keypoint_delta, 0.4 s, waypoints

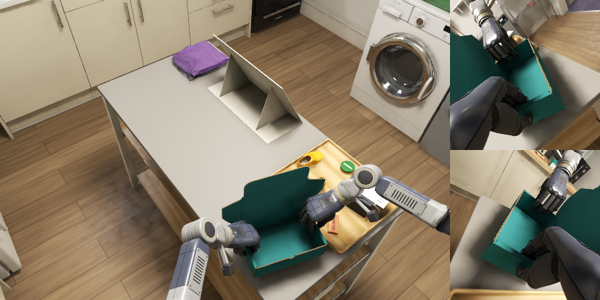R 267 1030 566, -10 99 -3, -96 -11 -28, 5, tips 15 34 124, 21 53 125, 4 54 125, -13 56 122, -28 57 109. L 60 1031 489, 9 100 4, -90 10 -43, 5, tips 16 -40 124, 21 -58 125, 4 -61 125, -13 -63 121, -27 -66 109. Base. Camera 1111, 0 76 65, 100 0 0

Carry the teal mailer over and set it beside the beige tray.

R501500500496499500504500502t500520493i499491497m500492496r500496498l501498499 L500500500505499503496500498t502482493i499512495m500504498r500503499l500502500 B512403593
